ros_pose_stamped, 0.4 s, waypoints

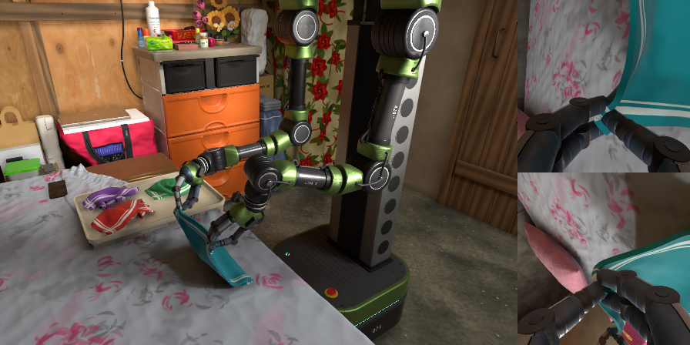R 592 -116 636, 60 57 -56, -68 0 -74, 0, tips 0 -5 145, 12 2 147, -12 4 147. L 591 120 636, 72 -26 -65, -67 0 -74, 0, tips 0 6 145, 12 -4 147, -12 -2 147. Base. Camera 900 842 1192, -48 -77 -41, -85 53 0
right_pose: {position: {x: 0.5923, y: -0.1160, z: 0.6364}, orientation: {x: -0.704, y: 0.531, z: -0.078, w: 0.465}}
right_gripper: {position: 0.0000}
right_thumb: {thumb_x: 0.0000, thumb_y: -0.0052, thumb_z: 0.1451}
right_index: {index_x: 0.0115, index_y: 0.0025, index_z: 0.1470}
right_middle: {middle_x: -0.0115, middle_y: 0.0041, middle_z: 0.1473}
left_pose: {position: {x: 0.5911, y: 0.1204, z: 0.6365}, orientation: {x: -0.604, y: 0.677, z: -0.369, w: 0.202}}
left_gripper: {position: 0.0000}
left_thumb: {thumb_x: 0.0000, thumb_y: 0.0056, thumb_z: 0.1449}
left_index: {index_x: 0.0115, index_y: -0.0036, index_z: 0.1470}
left_middle: {middle_x: -0.0115, middle_y: -0.0021, middle_z: 0.1469}
base: {forward: 0.0000, left: 0.0000, turn_left: 0.000}

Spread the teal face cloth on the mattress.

right_pose: {position: {x: 0.6236, y: -0.1160, z: 0.6162}, orientation: {x: -0.706, y: 0.538, z: -0.064, w: 0.456}}
right_thumb: {thumb_x: 0.0000, thumb_y: 0.0226, thumb_z: 0.1275}
right_index: {index_x: 0.0115, index_y: -0.0214, index_z: 0.1339}
right_middle: {middle_x: -0.0115, middle_y: -0.0202, middle_z: 0.1338}
left_pose: {position: {x: 0.6228, y: 0.1211, z: 0.6171}, orientation: {x: -0.612, y: 0.681, z: -0.356, w: 0.187}}
left_thumb: {thumb_x: 0.0000, thumb_y: -0.0213, thumb_z: 0.1283}
left_index: {index_x: 0.0115, index_y: 0.0195, index_z: 0.1340}
left_middle: {middle_x: -0.0115, middle_y: 0.0208, middle_z: 0.1334}
